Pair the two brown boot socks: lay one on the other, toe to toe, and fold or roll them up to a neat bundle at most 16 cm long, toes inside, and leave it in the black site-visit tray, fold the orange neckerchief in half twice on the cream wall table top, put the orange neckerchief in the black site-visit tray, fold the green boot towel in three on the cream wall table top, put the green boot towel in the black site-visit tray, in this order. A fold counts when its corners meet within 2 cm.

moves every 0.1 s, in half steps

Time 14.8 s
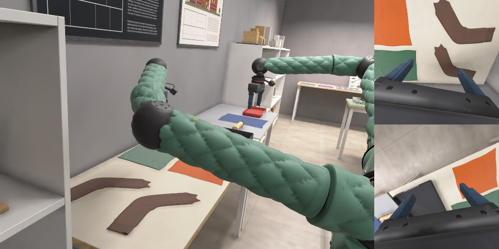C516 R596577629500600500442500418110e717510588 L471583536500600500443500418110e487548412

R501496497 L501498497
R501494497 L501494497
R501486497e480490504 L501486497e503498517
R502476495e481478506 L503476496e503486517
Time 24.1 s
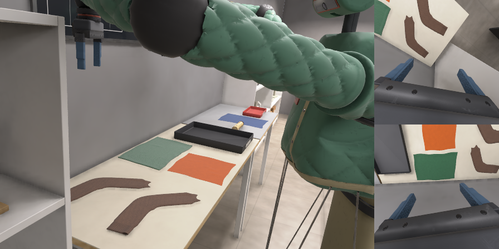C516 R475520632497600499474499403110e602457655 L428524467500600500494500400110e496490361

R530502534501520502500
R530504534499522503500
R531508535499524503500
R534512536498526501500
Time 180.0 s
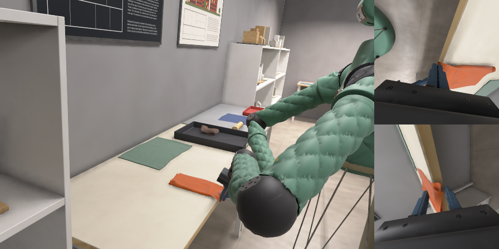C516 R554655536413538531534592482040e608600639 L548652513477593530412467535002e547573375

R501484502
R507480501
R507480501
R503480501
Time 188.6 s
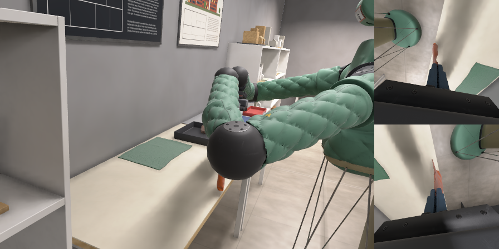C516 R551585540495599489591500459003e600561659 L540583516507598516408500539002e531549384

R505496509
R505498509
R507498508
hold
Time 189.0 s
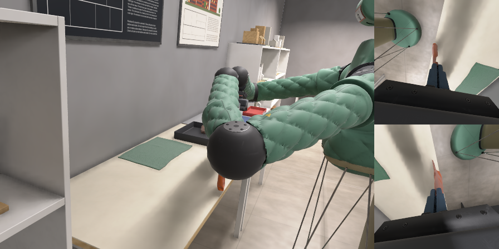C516 R552584541495599489591500459003e601561660 L540583516507598516408500539002e531549384

hold
hold
hold
hold
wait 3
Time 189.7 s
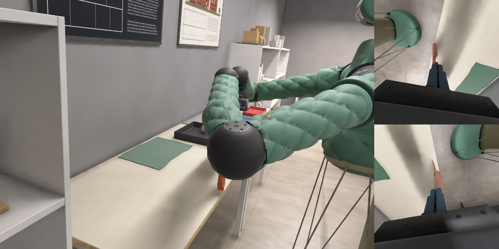C516 R552584542495599489591500459003e601561660 L540583516507598516408500539002e531549384

R490512508500502500490 L489512504
R474528510 L475528512
R459542516 L460544518
R447550520 L448554522
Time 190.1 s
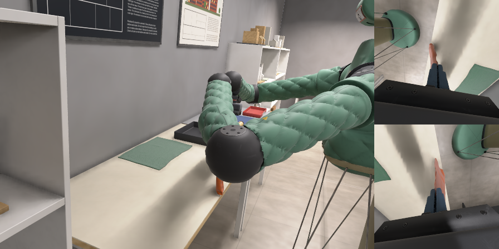C516 R545592544495599489591499459002e602564660 L533591519507599516408500539002e530551386

R440554524 L441556526498500501500e488520527
R437554526501500502500 L440552529e485518531
R434554530 L436550529e487526535
R437550531 L436552529e488530536
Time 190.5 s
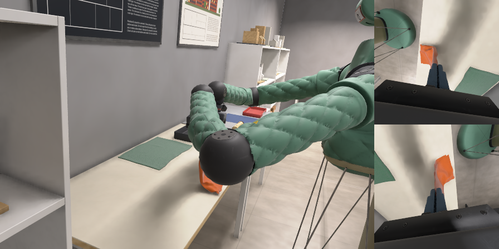C516 R530604550496599489591499459002e603567659 L519603525507599515408501540002e528556391

R437550531 L437550531
R434552530 L437550531
R436550529 L437548531
R439548527 L438548528
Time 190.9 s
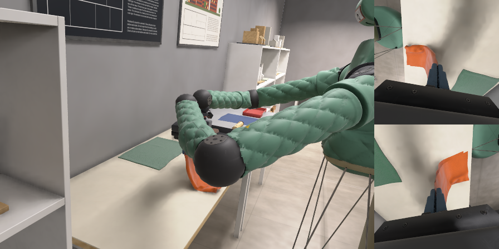C516 R516615556496599489591499459002e603570657 L505614532507599515408501540002e526561399

R449538524 L449538524
R462528519 L464526518
R483512510 L483512510
R497502504
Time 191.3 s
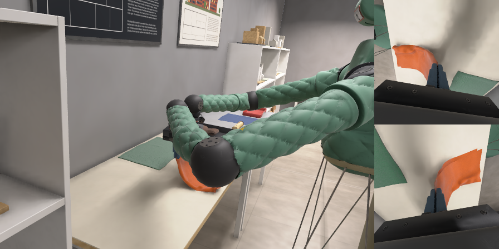C516 R509621559495599489591500458002e602572655 L498620535507599515408501540002e524564404

hold
hold
hold
hold
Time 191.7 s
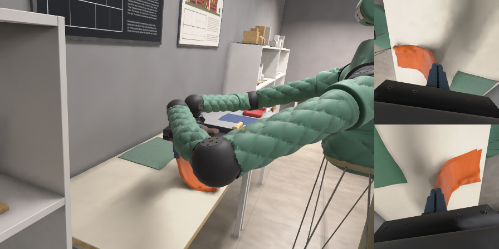C516 R509621559495599489591500458002e602572655 L498620535507599515408500540002e524564404

R520502498502498503500 L521504500
R538506495504498507500e513504511 L542508497501498502500
R554512495504496511500 L561510494503498505500
R563514494506494515500 L569512492503496505500e512510484
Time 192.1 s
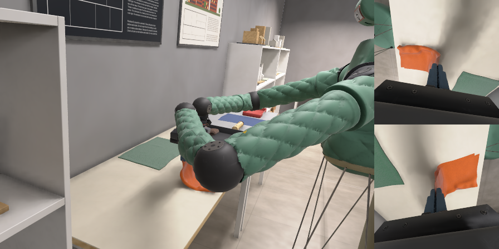C516 R518623558489599492592507461002e605573658 L507622534504599516408498538002e526566401

R567518493507494517500 L571518492503496505500
R562524493510496517500 L568524494503498505500
R561530494512496521500 L565528494504498507500
R557534496513496527500 L561530494505498509500
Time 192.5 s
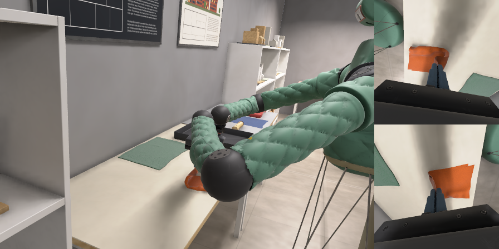C516 R531629556474596499591524465002e613577662 L522628532499598519407492536002e530569396

R553534493514496529500 L558532493505498509500
R552536494515496531500 L553534493505498509500
R547538494515498531500 L549536493506498510500e515518489
R540538494514498529500 L543536495504500511500
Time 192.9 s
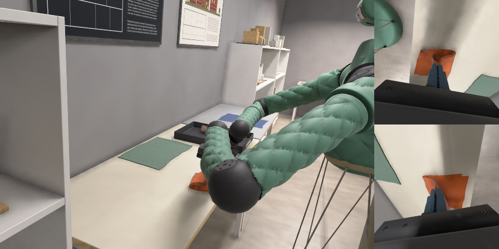C516 R541638555453588508583547471002e620583664 L532636530491597523408484534002e534573393

R534538495513500527500 L536536494504500511500
R532540496512500525500e516530491 L533536493504500511500
R529536495513500523500 L529532495506500510500
R527534494511500519500 L528532496506500510500
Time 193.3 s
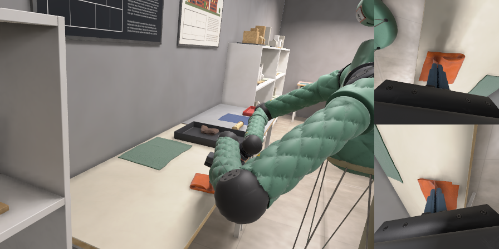C516 R547646553438577516574564477002e623590662 L539644529484595527409475534002e538578390

R522530495508502518500 L523528496503500510500e524534494
R519524496507502517500 L517522497502500508500e528540496
R512514498 L511512499e520530498
R506504499502500503500 L504502500e507512501
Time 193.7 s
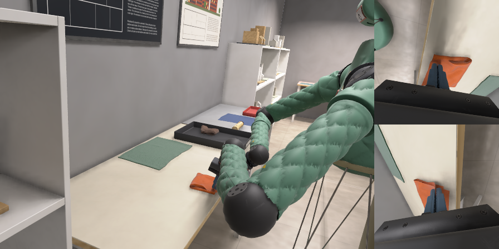C516 R550651553432570520567571479002e626595660 L541649528480594528410471533002e543584388

L503498501501500502500e499502503
hold
hold
hold
hold
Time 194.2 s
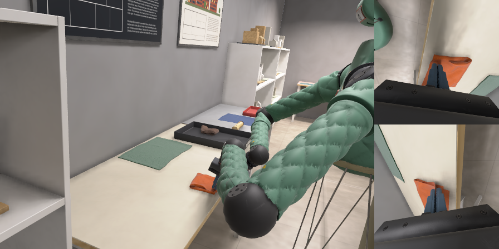C516 R550651553432570520567571479002e626595660 L541649528479594529411470533002e543585388

R495480507495500491500 L494480506498500497500
R486462512488502482500 L484460511496502493500
R479446516483504473500 L474444519494504490500
R476434518480506468500e483450523 L467434523493504488500
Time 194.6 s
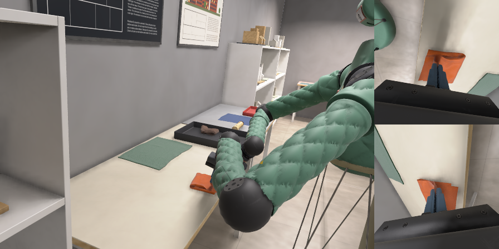C516 R547644555441579515575561473002e625590663 L538642531484595527410475535002e540582391

R475428521477508467500e482448521 L465426524490508487500
R477426520478514469500e484456516 L464422527491512489500
R485424518480520472500 L468422529491518489500
R489422517479524475500 L469422531492524490500
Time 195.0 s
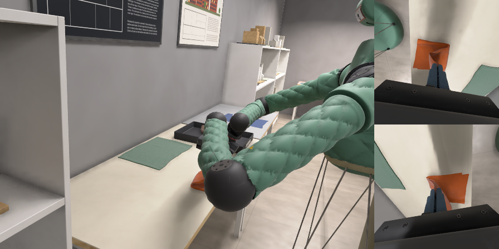C516 R542629559462592505582536456002e622580667 L530626536495598521412486545002e531575399

R494424517481530478500 L471424534493532492500e457464554
R496424518484536479500 L471422539493538492500
R500426516485542481500 L474424540494540494500
R501424513486548483500 L475424541494544494500
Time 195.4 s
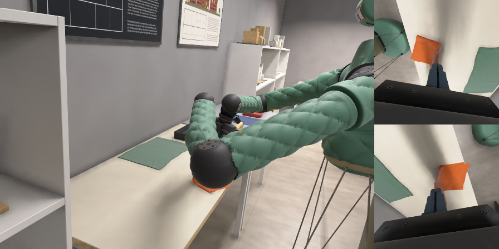C516 R540613563477597500572517432002e620577667 L523610544506599516426493567002e523567410

R505428509488552486500e481490490 L479426544495550496500
R507436508491552489500e480486493 L481432545496552497500
R507442505492552493500e481464504 L487438546495552498500
R510448501493552495500e482456508 L491444546495554498500
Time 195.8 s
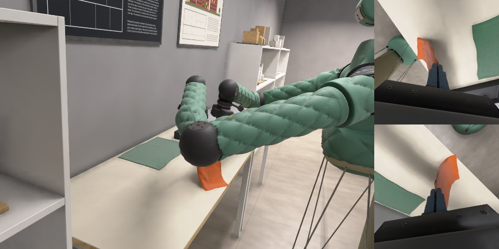C516 R541599564486599499541506409002e616573667 L518596554514599509457498590002e516559424

R512454500494552497500e483450510 L498450545497554499500
R510458497494552497500e482452508 L498456542499552498500
R507458496495554498500e481444506 L500460541500554500500
R508464493497556499500e479448503 L505464541498556501500
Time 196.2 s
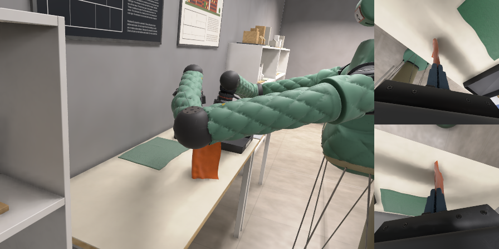C516 R542590564488599501502501400002e612561669 L517586563517599501497500600002e511554438

R507472492497552499500e478448501 L510472538498552501500e484452562
R504476491498552501500e479458496 L512476537500550500500e483446555
R503480494500542500500e483476494 L509478529500542500500e490462544
R505486493500530500500e488480495 L509486520500530500500e493474536
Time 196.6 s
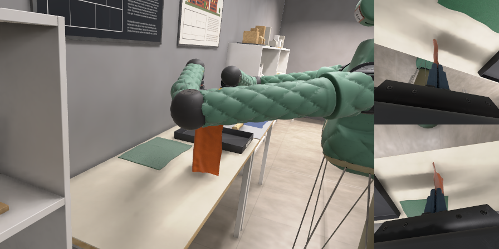C516 R543585562489599504466500406002e607552669 L519581571516599494533501595002e508544449

R503490496500516500500e493484499 L504490511502516499500e497482520
R501494497500506500500e497496499 L504494503
hold
hold
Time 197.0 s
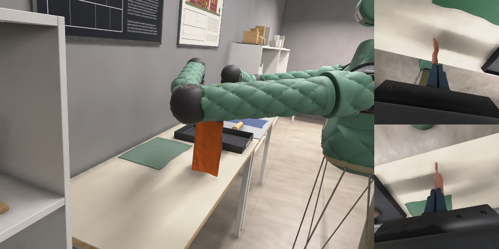C516 R543584562489599505459500409002e606549668 L519581572516599494539500592002e508541450

hold
hold
R504498500
hold
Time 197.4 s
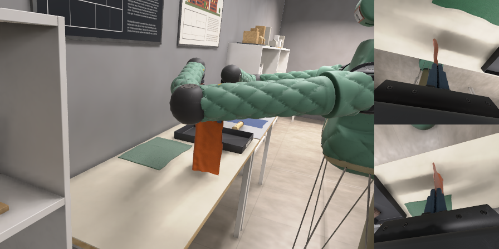C516 R543584562489599505459500409002e606549668 L519581572516599494539500592002e508541450

hold
hold
hold
hold
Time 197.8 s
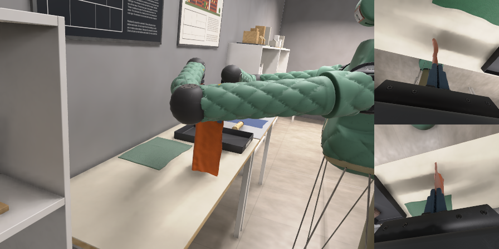C516 R543584562489599505459500409002e606549668 L519581572516599494539500592002e508541450

hold
hold
hold
R501500497 L502500499
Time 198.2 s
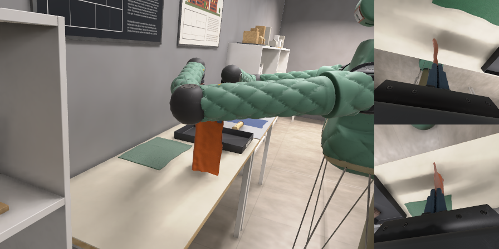C516 R543584562489599505459500409002e606549668 L519581572516599494539500592002e508541450

R497512486 L498512488498502501500
R491526471 L492526473
R485542456 L483542457
R480552444 L478554444
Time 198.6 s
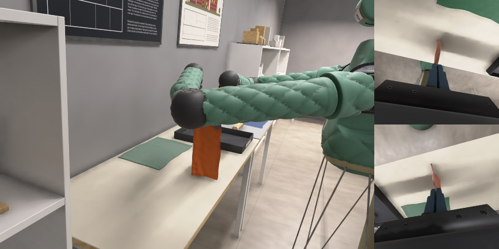C516 R540592555489599505459500409002e602553664 L516588565515599493540501592002e508543445

R476556436 L476558436
R474552432 L474554432
R474552432e461530442 L472554433
R475550434e462528441 L473554435
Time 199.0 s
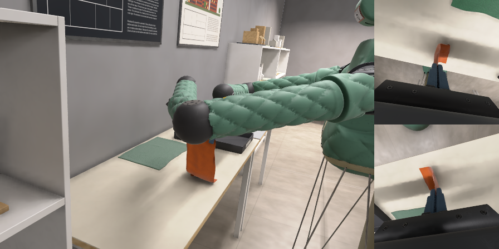C516 R533604540489599506459501409002e593560652 L510601551516598493540500592002e511548431

R476550436e467534441 L475552434
R476552436e468534438 L476552436
R473550435e468528438 L474552437
R475546438 L473548439498500501500
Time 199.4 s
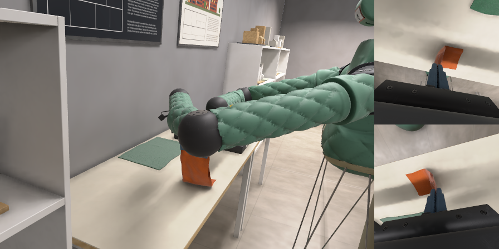C516 R527616526489599505459501409002e586566639 L503613537516599493540501592002e515552418

R481540449 L480540447
R487528464 L487528464
R494512481 L494514481
R500500496
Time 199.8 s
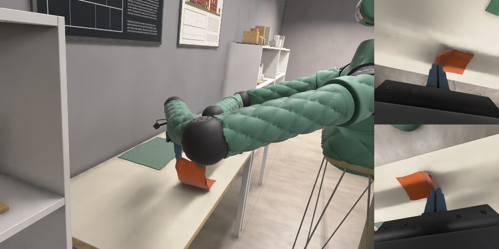C516 R524621519489599505459500409002e583570631 L500619530515599492540501592002e518553411

L504498503
hold
hold
hold
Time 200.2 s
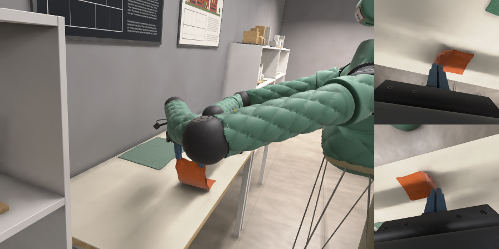C516 R524621519489599505459500409002e582570631 L500619530515599492540501592002e518554411

hold
R503498501
R509500511498500501500 L509500511498500501500
R517506527493500504500 L517506527497500502500
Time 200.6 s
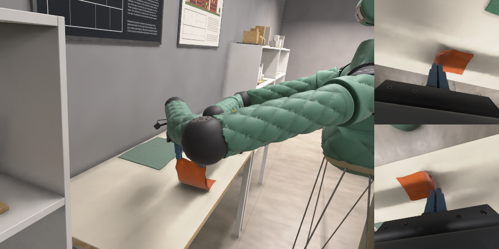C516 R525622520488599504459499409002e583570632 L501619531515598492540502592002e518554412

R527512544487500505500 L527514544492500502500
R534518557485500506500 L533520555489500504500
R536522560482502508500e571528577 L536526560485500506500
R536528556476502511500e581532576 L536530556482500508500
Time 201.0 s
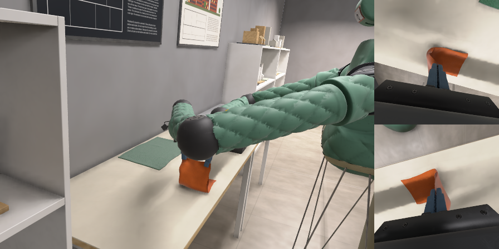C516 R531626532483598492459485410002e596575646 L508625543512598483539511591002e515557425

R535534554473500513500 L534536552476502511500
R530538550470500512500 L530538550475500512500
R527542544468500513500 L528540546473500513500e489510607
R525544541468500513500 L525542541473500513500e487490612
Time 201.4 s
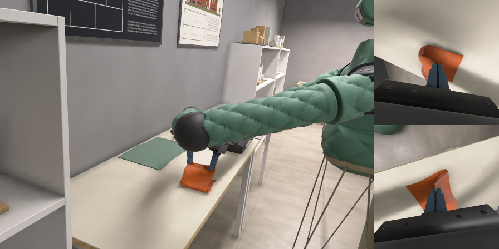C516 R537635542474592471461462416002e618584662 L514634553504593464538532587002e512560446

R520542537471500514500 L520538537475500512500e487470608
R518542533473500513500 L519538530476500511500e491470608
R516540528475500512500 L515536526478502510500e496472600
R514540524476500511500 L513536523480500509500e502478598
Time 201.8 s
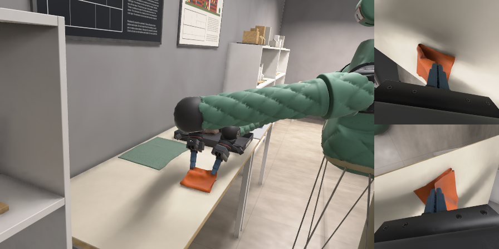C516 R541645549466582454466443425002e638591670 L517643559496585448535550579002e510553467

R513538520478500510500 L511534519483500510500e505480591
R511532516482500508500 L511528516486500508500e507480583
R508520510488500507500 L509518511490500506500e507482562
R504508503 Le506498536
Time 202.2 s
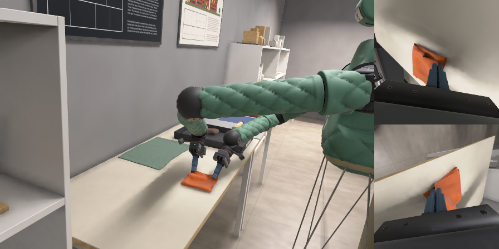C516 R543651553461574445469433432002e650595673 L519649563492579440532559574002e511548482

R501500497498500501500
hold
hold
hold
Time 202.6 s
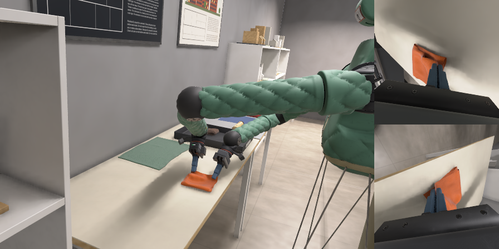C516 R543651553461574444469433433002e650595673 L519649563492580440532559574002e511548483

hold
R500498496 L499498498
hold
L500496496
